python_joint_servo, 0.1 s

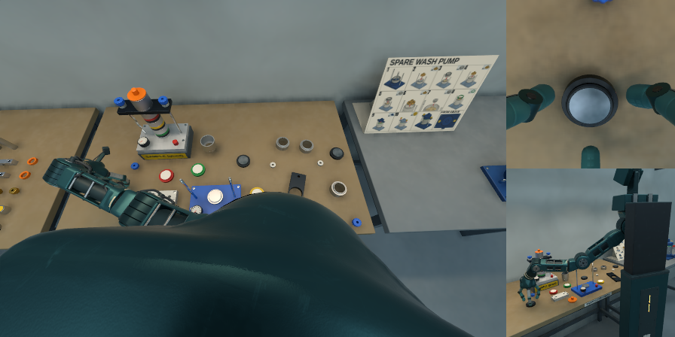R joints -83 49 48 -17 -60 -153, 186 600 36, 0 0 -100, -51 -86 0, 72, tips 0 -44 152, 38 22 152, -38 22 152. Torso joints 634. Base. Camera 90 18 708, 43 13 -89, 29 -96 0
arm.servo_j([-1.442, 0.855, 0.835, -0.300, -1.055, -2.670])
arm.gripper.move(0.072)
arm.move_thumb(0.000, -0.044, 0.152)
arm.move_index(0.038, 0.022, 0.152)
arm.move_middle(-0.038, 0.022, 0.152)
torso.move(0.634)
base.move(0.000, 0.000, 0.000)

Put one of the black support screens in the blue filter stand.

arm.servo_j([-1.440, 0.856, 0.758, -0.313, -0.980, -2.645])
arm.gripper.move(0.064)
arm.move_thumb(0.000, -0.042, 0.153)
arm.move_index(0.037, 0.021, 0.152)
arm.move_middle(-0.036, 0.021, 0.153)
